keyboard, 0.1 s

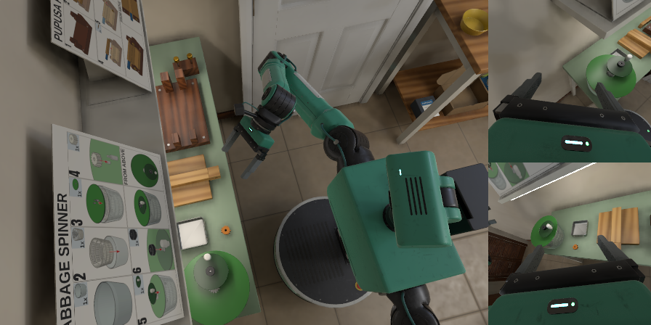R -42 872 325, -57 59 -58, -48 33 81, 110. L -80 865 -218, -71 64 29, 52 21 83, 110. Base. Camera 1190, -2 94 34, 100 2 0

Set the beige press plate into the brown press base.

R> a5 f8 w1 x38
